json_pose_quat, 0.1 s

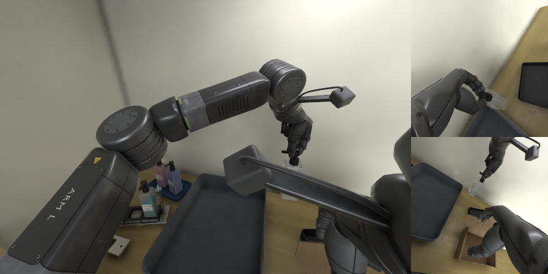R 335 -38 1058, 0 1 -100, 99 -13 0, 75, tips 15 2 125, 24 91 125, 6 91 126, -10 40 66, -21 39 60. L 620 -10 1064, 0 1 -100, -90 44 0, 13, tips 15 -29 124, 23 -60 125, 6 -56 125, -10 -43 56, -22 -42 51. Base. Head 25 14. Camera 171 40 1292, 82 42 -40, 42 -90 -7
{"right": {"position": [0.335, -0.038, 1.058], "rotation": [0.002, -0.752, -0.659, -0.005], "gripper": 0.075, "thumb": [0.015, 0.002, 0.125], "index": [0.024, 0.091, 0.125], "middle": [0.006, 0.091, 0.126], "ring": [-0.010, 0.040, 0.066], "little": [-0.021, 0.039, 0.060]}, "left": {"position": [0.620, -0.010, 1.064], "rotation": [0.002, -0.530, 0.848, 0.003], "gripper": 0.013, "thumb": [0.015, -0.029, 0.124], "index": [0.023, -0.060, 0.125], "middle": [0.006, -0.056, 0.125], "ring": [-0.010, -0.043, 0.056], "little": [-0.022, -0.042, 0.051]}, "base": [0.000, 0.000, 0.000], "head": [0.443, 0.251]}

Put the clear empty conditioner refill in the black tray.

{"right": {"thumb": [0.015, 0.001, 0.125], "middle": [0.006, 0.092, 0.126], "ring": [-0.010, 0.040, 0.065], "little": [-0.021, 0.039, 0.059]}, "left": {"position": [0.610, -0.033, 1.050], "rotation": [-0.001, -0.428, 0.904, 0.001], "gripper": 0.001, "thumb": [0.016, -0.042, 0.121], "index": [0.022, -0.052, 0.123], "middle": [0.006, -0.051, 0.123], "little": [-0.021, -0.041, 0.051]}, "base": [0.000, 0.000, 0.001], "head": [0.440, 0.251]}
